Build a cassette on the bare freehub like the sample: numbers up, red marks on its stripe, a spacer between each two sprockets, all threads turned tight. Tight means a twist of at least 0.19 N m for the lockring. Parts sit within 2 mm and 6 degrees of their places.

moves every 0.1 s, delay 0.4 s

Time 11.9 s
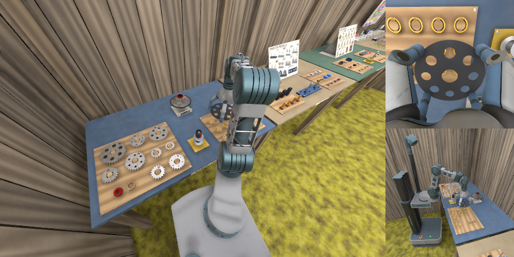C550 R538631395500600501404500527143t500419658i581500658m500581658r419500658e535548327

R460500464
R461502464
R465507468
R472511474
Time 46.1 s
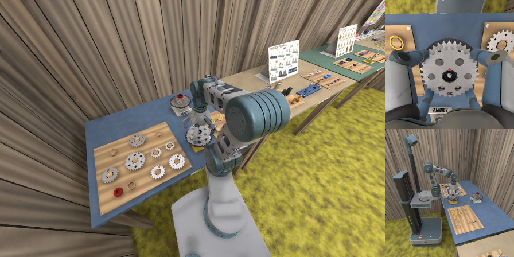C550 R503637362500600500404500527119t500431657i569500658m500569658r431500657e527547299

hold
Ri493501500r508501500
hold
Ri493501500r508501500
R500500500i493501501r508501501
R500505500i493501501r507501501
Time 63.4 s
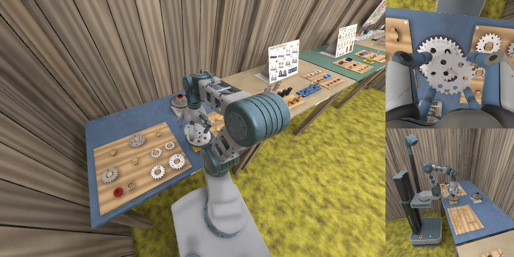C550 R498631360500600499401500516103t500439657i561500658m500561658r439500658e526547297

hold
hold
R499501500
R500502500
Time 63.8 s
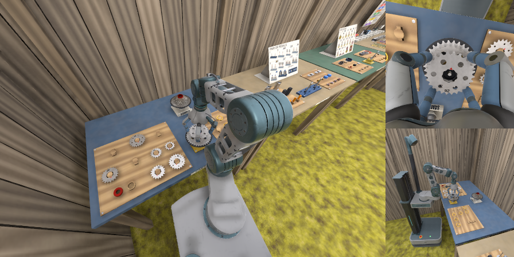C550 R503636362500600500401500512103t500439657i561500658m500561658r439500658e528547299

R500503500
R500503500
hold
hold
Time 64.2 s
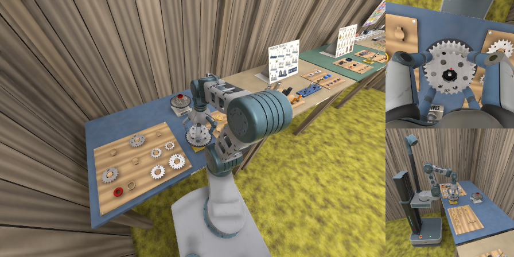C550 R503636362500600500401500512103t500439657i561500658m500561658r439500658e528547299

hold
R500505500
R500509500
R500511500
R500510500
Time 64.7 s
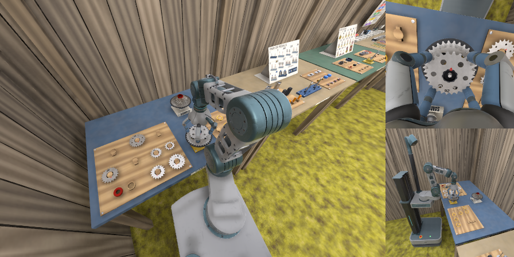C550 R503637362500600500401500512103t500439657i561500658m500561658r439500658e528547299

R500506500
hold
hold
hold
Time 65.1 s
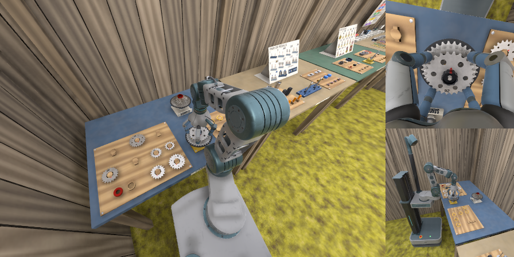C550 R503640362500600500401500512103t500439657i561500658m500561658r439500658e527546301

R500500500t500503500i496501500m500496500r504501500
Rt500501500i499500500m500501500r499500500
Rt500498500i502500500m500502500r498500500
Rt500496500i504500500m500504500r496500500
Rt500492500i508500500m500507500r493500500
Rt500494500i506500500
hold
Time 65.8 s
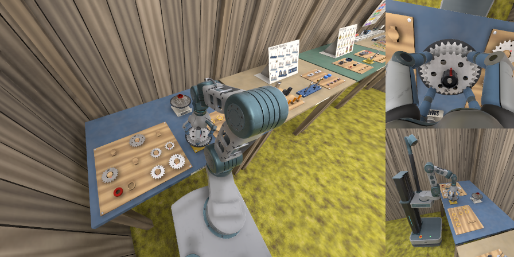C550 R503642362500600500401500512104t500438657i562500658m500561658r439500658e527546301

hold
hold
hold
R500492500t500512500i489500500m500488500r512500500
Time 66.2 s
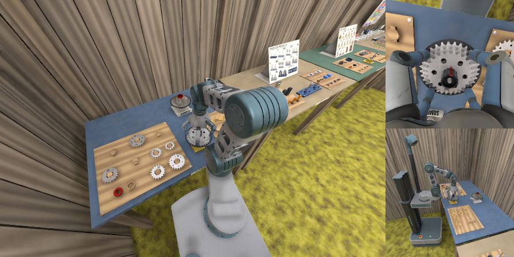C550 R503642362500600500401500512116t500432658i568500658m500567658r433500658e527546301

R501483501
R503473505500501500500t500512500i489500500m500489500r511500500
R506468510500502500500t500512500i489500500m500489500r512500500
R511475520500503500500t500512500i488500500m500488500r512500500
R516486529500503500500t500512500i488500500m500488500r512500500
